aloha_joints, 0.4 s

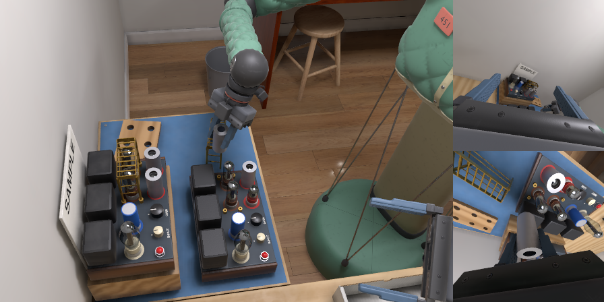R joints 52 40 -57 119 -132 93 43, 733 -116 226, 39 9 -92, -34 94 -5, 37. L joints -32 99 29 123 6 5 -68, 736 371 518, 74 -66 -12, -57 -71 41, 110. Torso joints 781. Base. Camera 1064 509 1061, -31 -54 -78, -89 45 4
[-0.556, 1.730, 0.512, 2.138, 0.110, 0.087, -1.189, 1.00, 0.908, 0.698, -1.000, 2.079, -2.304, 1.627, 0.750, 0.34, 0.781, 0.000, 0.000, 0.000]

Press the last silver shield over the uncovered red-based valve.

[-0.556, 1.731, 0.512, 2.140, 0.110, 0.084, -1.189, 1.00, 0.900, 0.558, -1.061, 2.104, -2.349, 1.622, 0.781, 0.24, 0.781, 0.000, 0.000, 0.001]
